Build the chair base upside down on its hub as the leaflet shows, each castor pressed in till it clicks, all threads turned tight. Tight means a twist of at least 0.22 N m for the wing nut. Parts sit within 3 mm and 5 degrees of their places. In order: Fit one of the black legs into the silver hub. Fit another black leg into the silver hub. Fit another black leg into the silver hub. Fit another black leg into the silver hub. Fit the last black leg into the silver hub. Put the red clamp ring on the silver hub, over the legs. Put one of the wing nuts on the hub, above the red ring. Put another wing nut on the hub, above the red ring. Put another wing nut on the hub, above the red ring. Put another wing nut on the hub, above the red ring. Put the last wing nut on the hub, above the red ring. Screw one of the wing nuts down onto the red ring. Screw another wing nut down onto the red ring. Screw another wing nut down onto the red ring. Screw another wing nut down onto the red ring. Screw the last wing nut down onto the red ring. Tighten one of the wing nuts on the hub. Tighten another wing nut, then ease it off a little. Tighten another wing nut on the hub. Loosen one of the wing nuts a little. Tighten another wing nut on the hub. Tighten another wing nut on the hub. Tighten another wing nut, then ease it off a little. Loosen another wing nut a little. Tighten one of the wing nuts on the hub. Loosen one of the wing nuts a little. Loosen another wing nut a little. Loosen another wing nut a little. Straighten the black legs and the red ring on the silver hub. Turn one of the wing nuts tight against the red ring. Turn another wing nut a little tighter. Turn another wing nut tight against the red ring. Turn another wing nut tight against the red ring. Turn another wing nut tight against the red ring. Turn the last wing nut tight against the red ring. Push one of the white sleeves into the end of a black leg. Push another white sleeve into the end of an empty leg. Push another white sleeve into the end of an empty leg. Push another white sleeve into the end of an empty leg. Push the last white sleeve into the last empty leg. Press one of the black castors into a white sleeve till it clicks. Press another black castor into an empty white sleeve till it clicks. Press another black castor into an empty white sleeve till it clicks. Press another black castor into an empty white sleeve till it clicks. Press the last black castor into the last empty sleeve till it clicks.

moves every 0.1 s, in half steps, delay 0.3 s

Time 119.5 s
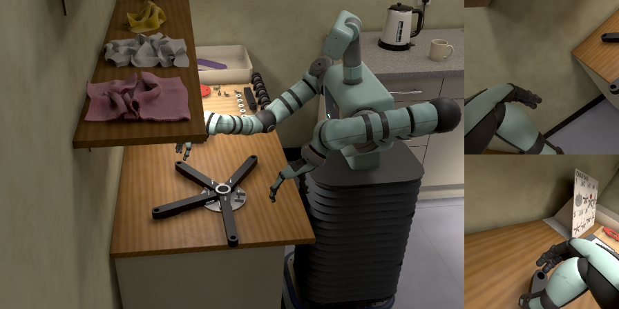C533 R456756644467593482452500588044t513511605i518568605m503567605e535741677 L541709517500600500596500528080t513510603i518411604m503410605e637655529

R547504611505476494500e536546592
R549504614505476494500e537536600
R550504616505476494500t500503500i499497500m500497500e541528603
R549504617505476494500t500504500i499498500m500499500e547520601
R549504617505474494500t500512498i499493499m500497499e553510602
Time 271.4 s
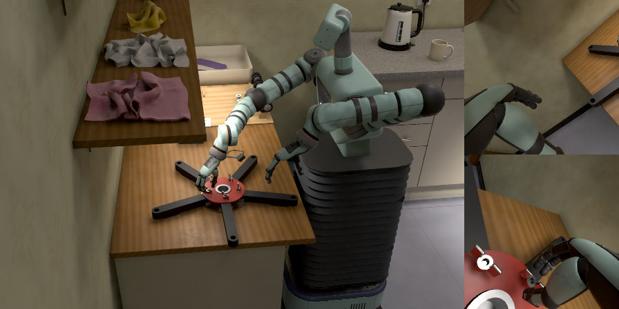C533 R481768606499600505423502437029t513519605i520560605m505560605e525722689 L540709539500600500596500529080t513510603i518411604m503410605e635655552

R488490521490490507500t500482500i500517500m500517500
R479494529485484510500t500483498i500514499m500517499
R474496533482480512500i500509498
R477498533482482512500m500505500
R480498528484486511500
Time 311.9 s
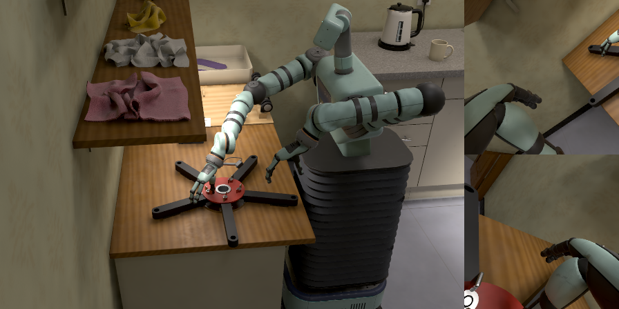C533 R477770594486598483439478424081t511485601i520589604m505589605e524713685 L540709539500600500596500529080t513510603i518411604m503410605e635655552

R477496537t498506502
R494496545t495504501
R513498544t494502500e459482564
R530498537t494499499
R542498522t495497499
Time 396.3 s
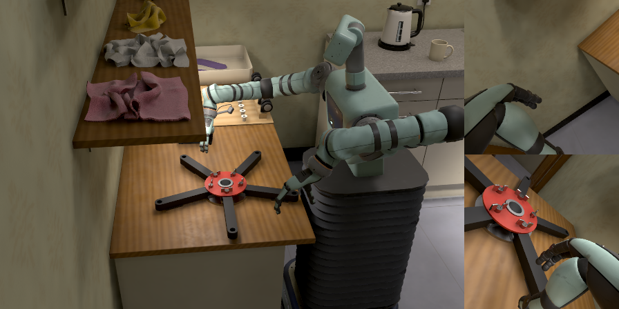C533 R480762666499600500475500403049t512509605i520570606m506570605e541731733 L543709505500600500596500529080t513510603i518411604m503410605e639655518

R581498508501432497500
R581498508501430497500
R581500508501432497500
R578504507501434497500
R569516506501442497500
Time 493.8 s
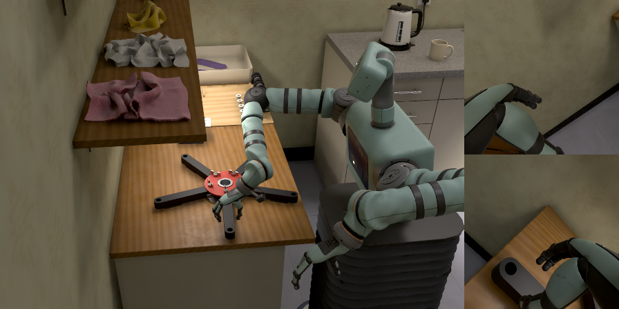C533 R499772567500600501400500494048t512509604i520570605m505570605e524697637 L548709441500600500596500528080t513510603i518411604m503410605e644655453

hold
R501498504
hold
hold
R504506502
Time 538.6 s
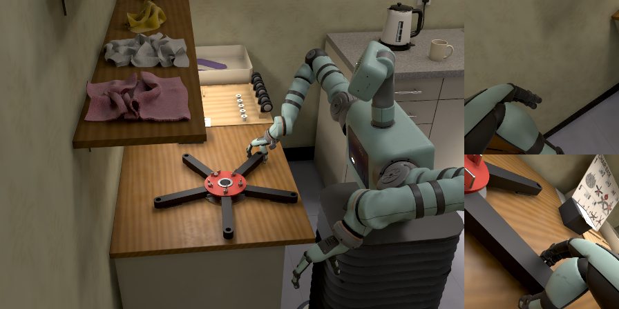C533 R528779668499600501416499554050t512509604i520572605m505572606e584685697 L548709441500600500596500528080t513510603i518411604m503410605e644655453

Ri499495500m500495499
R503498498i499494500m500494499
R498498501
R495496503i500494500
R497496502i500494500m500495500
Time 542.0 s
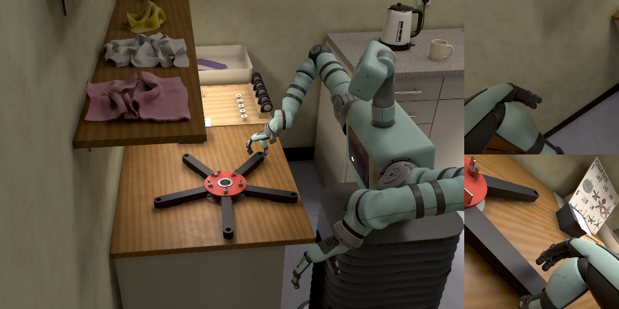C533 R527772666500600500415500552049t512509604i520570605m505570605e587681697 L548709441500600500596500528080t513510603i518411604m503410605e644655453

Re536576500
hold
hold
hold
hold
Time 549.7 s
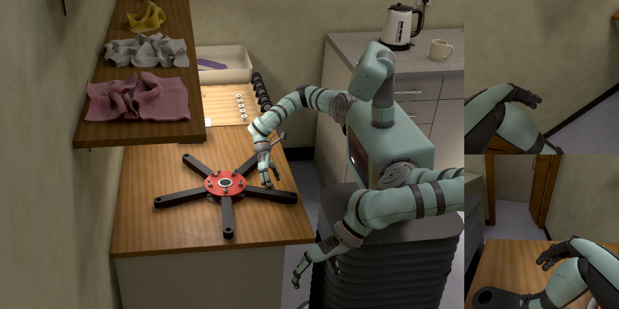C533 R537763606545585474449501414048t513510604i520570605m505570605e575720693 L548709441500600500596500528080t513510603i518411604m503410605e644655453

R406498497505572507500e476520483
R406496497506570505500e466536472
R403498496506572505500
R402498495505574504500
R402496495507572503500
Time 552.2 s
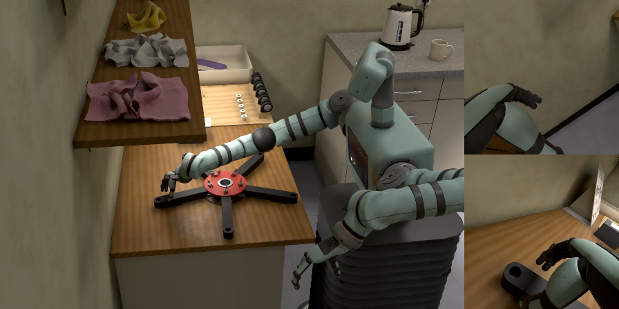C533 R444773602468594488463500593049t513509604i520570605m505570605e531730626 L548709441500600500596500529080t513510603i518411604m503410605e644655453

R504510502
R500504507
R497500514e495490503
R496496515
R497496514
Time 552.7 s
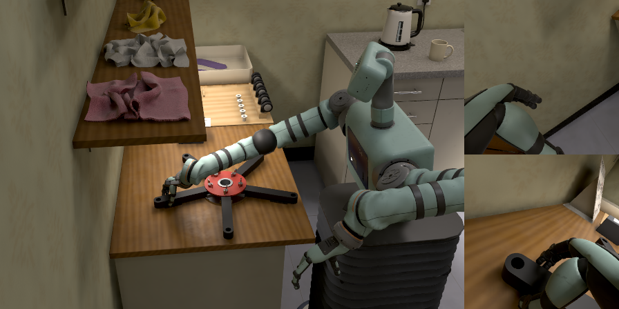C533 R444779602468594488464500593049t513509604i520570605m505570605e531732625 L548709441500600500596500528080t513510603i518411604m503410605e644655453

R499498513
R500498510
Rt500503500
R502496506
Rt500505500
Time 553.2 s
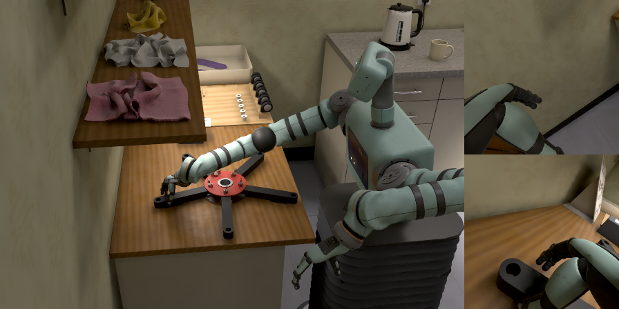C533 R443779605468594488464500593052t513506604i520570605m505570605e531730626 L548709441500600500596500529080t513510603i518411604m503410605e644655453

Rt500506500
R504498499t500507500
R507498493t500508500
hold
Rt500505500
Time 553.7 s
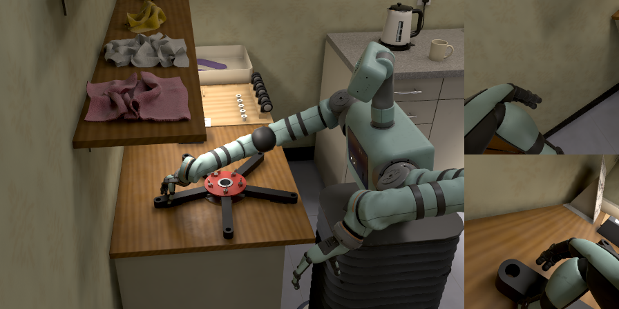C533 R443779605468594488464500593052t513505604i520570605m505570605e531730626 L548709441500600500596500528080t513510603i518411604m503410605e644655453

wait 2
R502496503
R502496503498500501500t499503500
R500496507t499502501
R499496513
R499496513
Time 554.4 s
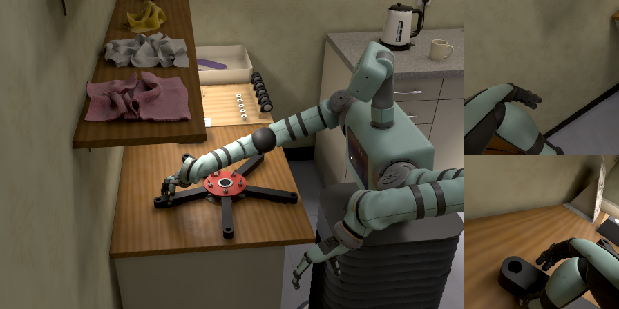C533 R444779604468594488464500593047t513510604i520570605m505570605e531731626 L548709441500600500596500528080t513510603i518411604m503410605e644655453

R500498510
hold
R500498507t500508499
Rt500509499
Rt500510499
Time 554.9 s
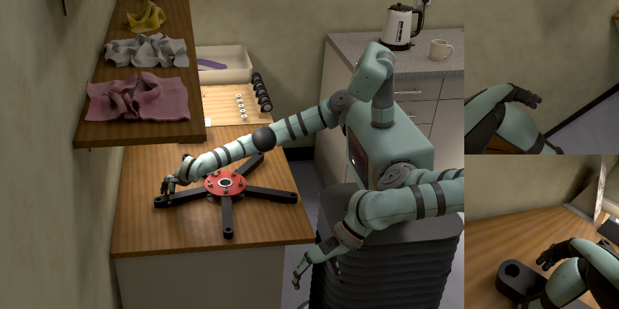C533 R443778606468594487464500593052t512505605i520570605m505570605e531730627 L548709441500600500596500529080t513510603i518411604m503410605e644655453

R504496499t501511499
R507496495
R505496497t501510499
hold
hold
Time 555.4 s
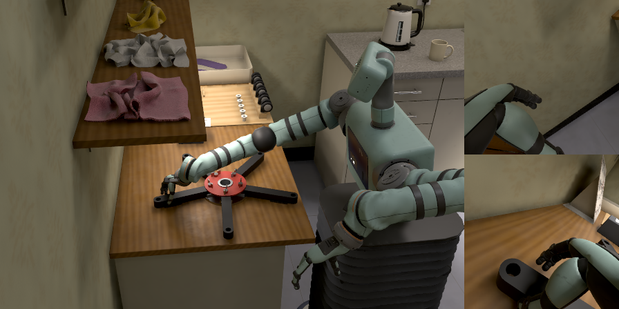C533 R443779605468594487464500593050t513508604i520570605m505570605e531731627 L548709441500600500596500528080t513510603i518411604m503410605e644655453

R502496503t500507500
R502494503
R502482503t500506500
R502466503t500504500i500497500m500498500
R502444503t500502500i500492500m500492500
R503426505500496500500i500499500m500500501
R511414509501484497500t500506500i500498500m500498500e496482539
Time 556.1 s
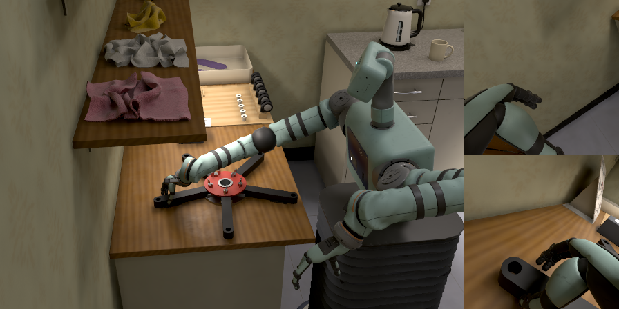C533 R443778605468594488464500593047t513511604i520570605m505570605e531731626 L548709441500600500596500528080t513510603i518411604m503410605e644655453

R521412512501470494500t501511499i500497500m500497499e501484558
R528428520504456495500t500503500i500495500m500495500e510492571
R534446525504446495500t500502500i500495500m500496500e518494582
R538470527503438493500i500496500m500496500
R541488528504434492500t500502500i500499500m500499500
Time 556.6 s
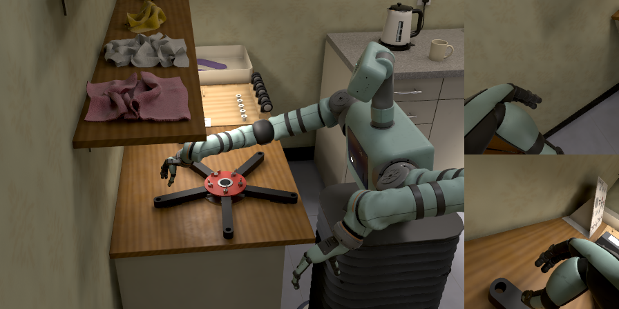C533 R446758606471594485452500588035t513518604i520564605m505565605e530727636 L548709441500600500596500528080t513510603i518411604m503410605e644655453

R542496529507432493500t500508498i499497499m500497499
R542498529507430495500t499500500i500499500m500499500
R544498528507430495500t500503500i500497500m500498500
R544496528508430497500t500497501i500501501m500500501
R543496527506430498500i500501500
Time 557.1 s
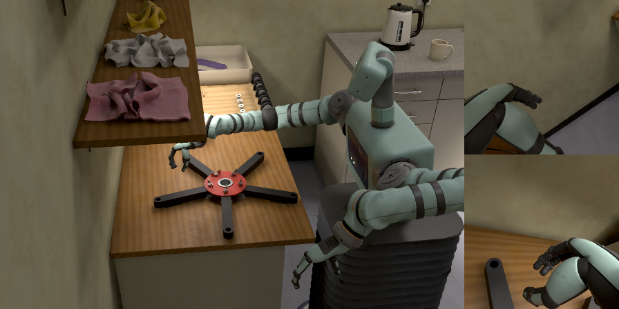C533 R456751613488597478412499547026t513521604i520559605m505560605e538727659 L548709441500600500596500528080t513510603i518411604m503410605e644655453

R543498527507430500500
R543498527507430500500
R544498525506430501500t500499500
R544498525507432503500
R544496528508432504500
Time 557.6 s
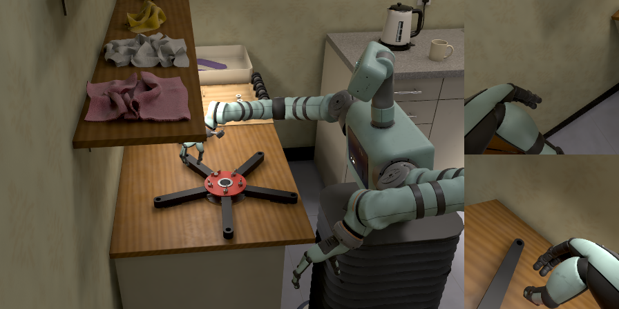C533 R468751621503599483402500482026t513521604i520558605m505559605e549724675 L548709441500600500596500528080t513510603i518411604m503410605e644655453

R544496528505430504500
R544498525503430505500
R544498525505430507500e507506503
R545498527505432507500
R543498524502438506500
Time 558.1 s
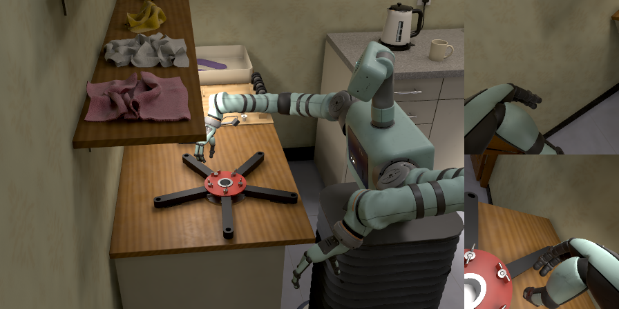C533 R479751627507600493428500430027t513520604i520559605m505559605e555722681 L548709441500600500596500528080t513510603i518411604m503410605e644655453

R538498520501446504500
R529498517501456502500
R520498511501468502500
R511498505500484500500
R504498502500496500500
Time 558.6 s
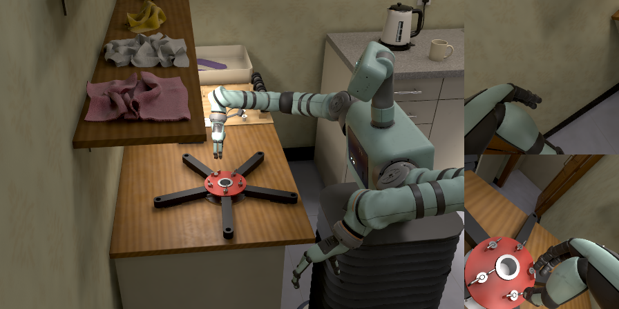C533 R492751635501600500488500401027t513520604i520559605m505559605e558722683 L548709441500600500596500528080t513510603i518411604m503410605e644655453

hold
R503498501
R502498499500502500500
R500502490500516500500
R498508479500532500500
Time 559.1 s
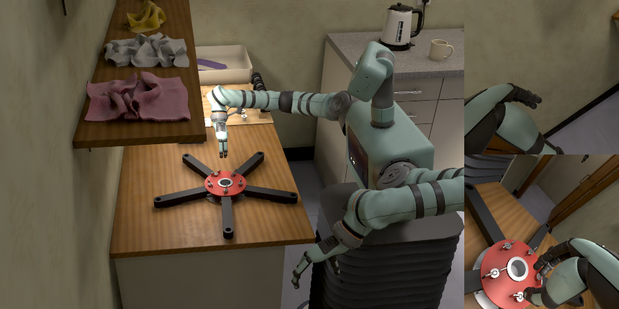C533 R494751637500600500502500400027t513520604i520559605m505559605e557722683 L548709441500600500596500528080t513510603i518411604m503410605e644655453

R494512470500548500500
R491516462500558500500
R492518457498566501500e517524500
R491520455499572503500e512524497
R490518454499572503500e502520492
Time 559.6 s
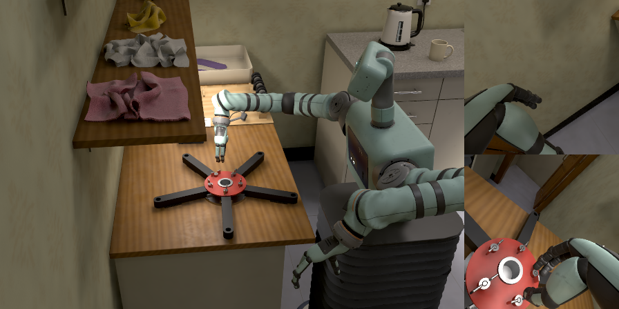C533 R493753632501600501479501402027t513520604i520559605m505559605e560724684 L548709441500600500596500528080t513510603i518411604m503410605e644655453

R490520454498572501500t500497500i500503500m500503500e489520484
R489520452500572500500t500495500i500505500m500505500e479524473
R490520454501570502500t500495500i500505500e471528462
R492516457499566503500e469532455
R493516461499560503500
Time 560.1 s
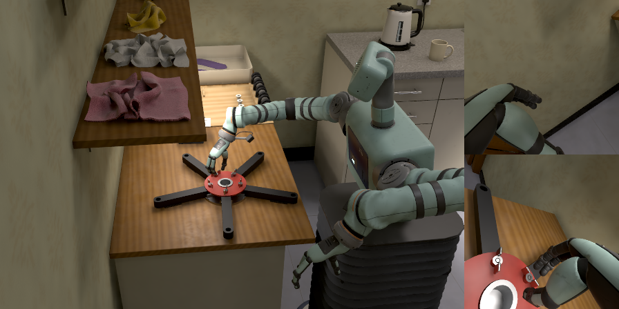C533 R489760619501600500419501442030t513519604i520560605m505561606e561729682 L548709441500600500596500529080t513510603i518411604m503410605e644655453

R494516470501544502500
R496514481501530502500
R500508490501516502500
hold
R501498502
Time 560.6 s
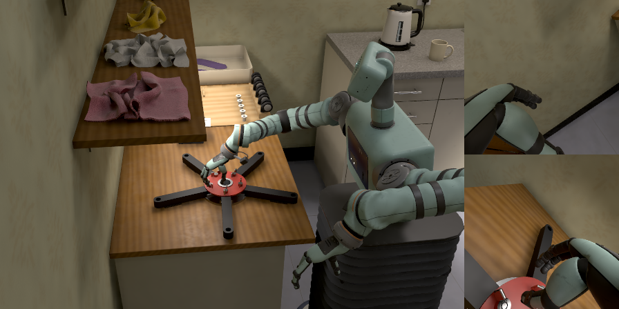C533 R487765609501600500401501488037t513515604i520564605m505564606e553737671 L548709441500600500596500529080t513510603i518411604m503410605e644655453

hold
R501500502
R501510502
R503520501
R503520501498500501500
R501516502
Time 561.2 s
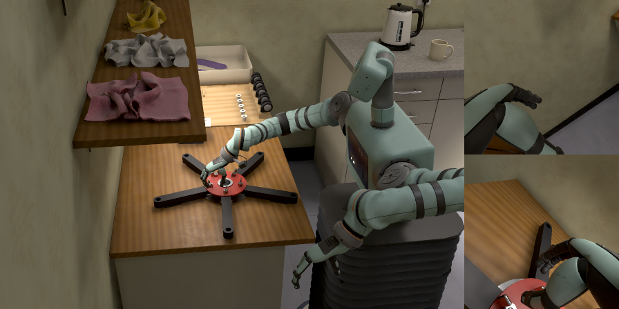C533 R486767608500600501400500495037t513515604i520564605m505564606e552738668 L548709441500600500596500528080t513510603i518411604m503410605e644655453

R501510502
R503506501
R503502501
hold
hold
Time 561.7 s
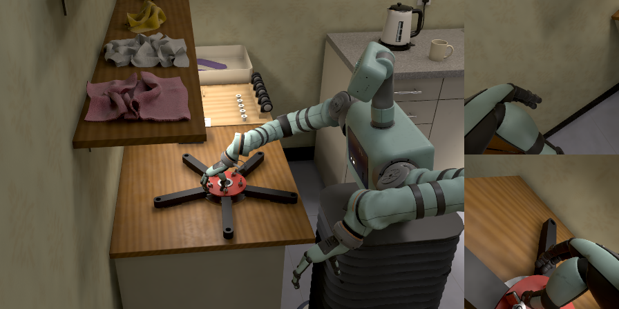C533 R486772608500600500400500495037t513515604i520564605m505564606e554741668 L548709441500600500596500528080t513510603i518411604m503410605e644655453

R504500502
Rt500498500
R506500501t500497501
Rt500496501
Rt500495501
Rt500494500
Rt500493500
hold
Rt500492501
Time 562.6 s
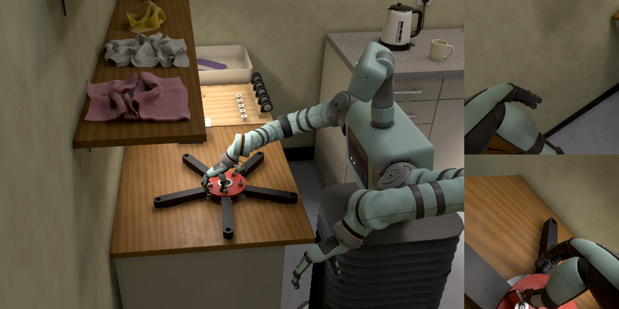C533 R487773608500600500400500495035t513517604i520564605m505564606e554741668 L548709441500600500596500528080t513510603i518411604m503410605e644655453

hold
Rt500491501
Rt500491500
R501500502
Rt500490500
R503500501
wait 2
R508500502
R513500501t500491500
R513500501
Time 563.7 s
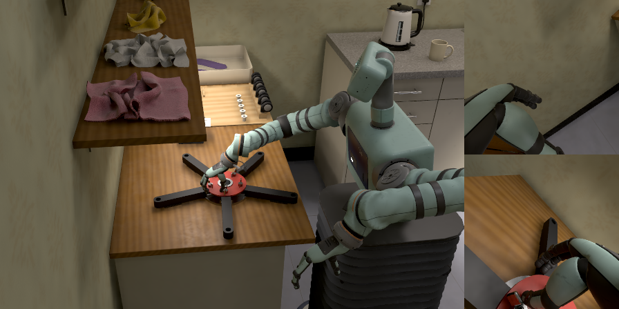C533 R486773608500600500400500495037t513515604i520564605m505564606e554741668 L548709441500600500596500528080t513510603i518411604m503410605e644655453

hold
R510500500t500487500
Rt500486500
Rt500484501
Rt500483501
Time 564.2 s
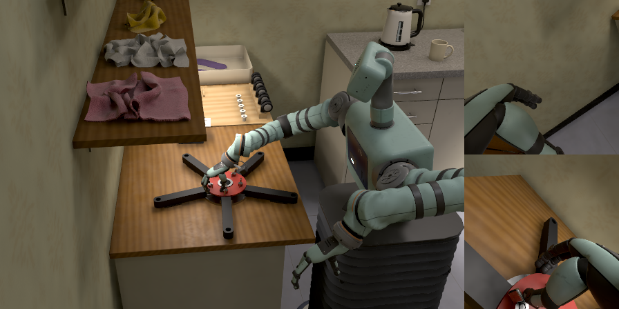C533 R487773608500600500400500495033t513519604i520564605m505564606e555741669 L548709441500600500596500529080t513510603i518411604m503410605e644655453

Rt500482501
Rt500481500
hold
R506502501t500480500
R503502501
R503502501t500480500
R503502501t500480499
Rt500481499
hold
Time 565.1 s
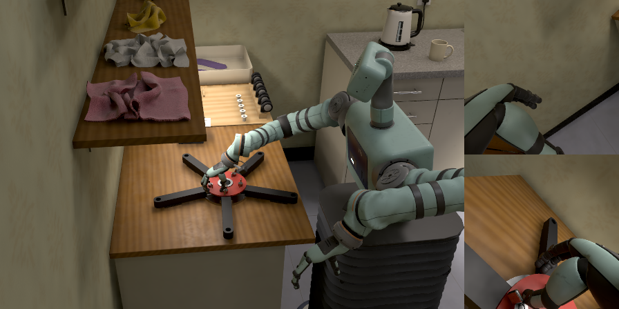C533 R487773608500600500400500495035t513516604i520564605m505564606e554741668 L548709441500600500596500529080t513510603i518411604m503410605e644655453

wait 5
Rt500484499
Rt500485499
hold
Rt500486499
Rt500486499
Rt500487499
Rt500488499
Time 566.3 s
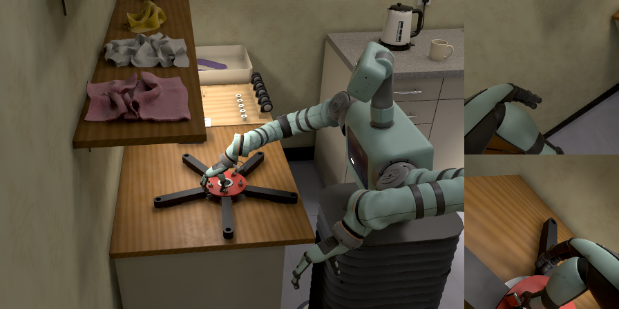C533 R486773608500600500400500495037t513514604i520564605m505564606e554741668 L548709441500600500596500528080t513510603i518411604m503410605e644655453

hold
Rt501490500
R506500501t501491500
Rt501492500
R507500500
R512500499t501493500
R514500500t501493500
R516502501
R514500500t501491501
hold
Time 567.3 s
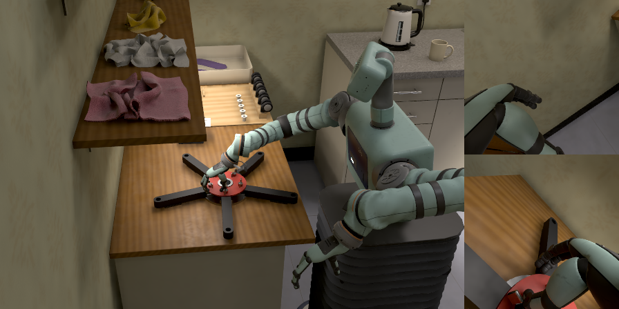C533 R487773608500600500400500495035t513517602i520564605m505564606e554741668 L548709441500600500596500528080t513510603i518411604m503410605e644655453

Rt501488502
Rt501487502
Rt501486502
Rt501485502
hold
Rt502484502
R504502499
R500502500t502483502
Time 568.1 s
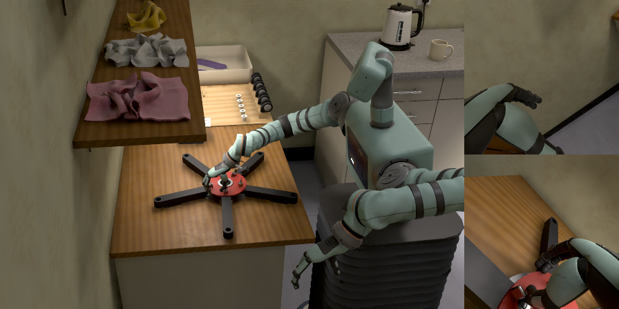C533 R488773608500600500400500495030t513522601i520564605m505564605e555741669 L548709441500600500596500528080t513510603i518411604m503410605e644655453

R500502500t502484502
R502502499
hold
R504502499t502487501
hold
hold
